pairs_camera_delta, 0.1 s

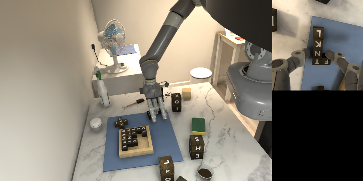R 101 107 1059, 14 85 50, 21 47 -86, 36, tips 0 -31 176, 30 116 164, 0 28 178, -30 124 157. Camera 721, -12 -83 -54

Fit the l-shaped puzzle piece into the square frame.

position x=+1 y=+5 z=+3 rotation rx=-0.2 ry=-0.3 rz=+0.3 grip=-1 thumb thumb_x=+0 thumb_y=+0 thumb_z=+0 index index_x=+0 index_y=+5 index_z=-5 middle middle_x=+0 middle_y=+0 middle_z=+0 ring ring_x=+0 ring_y=+0 ring_z=+0
